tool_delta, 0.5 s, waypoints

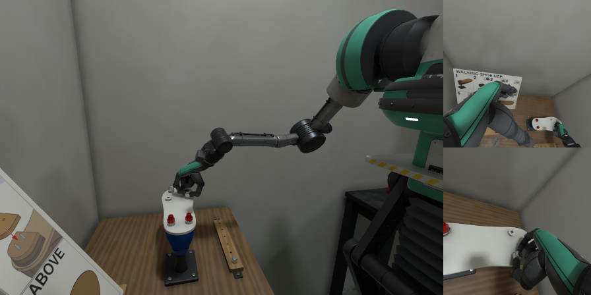R -99 326 640, 1 100 -1, -93 1 36, 4, tips 18 35 106, 18 63 107, 7 45 63, -10 42 56, -22 41 51. L -37 -151 229, -13 68 72, 85 -29 43, 96, tips 15 12 123, 21 -106 124, 4 -106 125, -13 -107 122, -28 -104 102. Base. Camera 494, 1 24 97, 100 -2 0

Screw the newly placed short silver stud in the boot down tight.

R502499501499500628496t500506497i501494497m500500500r500500500l500500500 L500500500
